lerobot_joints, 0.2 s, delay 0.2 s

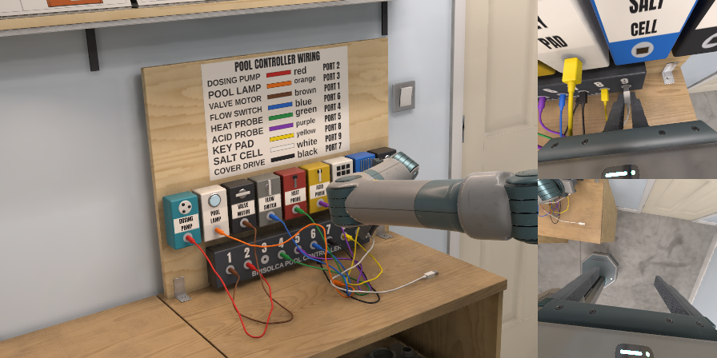R joints -9 135 43 93 -41 108 -147, 424 -379 560, 0 0 -100, 0 -100 0, 128. L joints 79 13 -88 78 47 -75 71, 804 14 61, 55 1 -83, 2 -100 0, 14. Torso joints 667. Base. Camera -643 1184 783, 82 -49 -29, -53 -85 -5
{"right_j1.pos": -9.3, "right_j2.pos": 134.7, "right_j3.pos": 42.6, "right_j4.pos": 93.3, "right_j5.pos": -41.4, "right_j6.pos": 108.2, "right_j7.pos": -147.0, "right_grip.pos": 100, "left_j1.pos": 78.6, "left_j2.pos": 12.9, "left_j3.pos": -87.6, "left_j4.pos": 78.0, "left_j5.pos": 47.3, "left_j6.pos": -75.1, "left_j7.pos": 71.2, "left_grip.pos": 11, "t1.pos": 667.4, "forward.pos": 0.0, "left.pos": 0.0, "turn_left.pos": 0.0}

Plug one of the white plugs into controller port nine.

{"right_j1.pos": -9.5, "right_j2.pos": 134.7, "right_j3.pos": 42.6, "right_j4.pos": 93.2, "right_j5.pos": -41.4, "right_j6.pos": 108.2, "right_j7.pos": -147.0, "right_grip.pos": 100, "left_j1.pos": 78.5, "left_j2.pos": 12.2, "left_j3.pos": -87.3, "left_j4.pos": 75.8, "left_j5.pos": 47.5, "left_j6.pos": -74.2, "left_j7.pos": 69.9, "left_grip.pos": 0, "t1.pos": 667.3, "forward.pos": 0.0, "left.pos": 0.0, "turn_left.pos": 0.0}
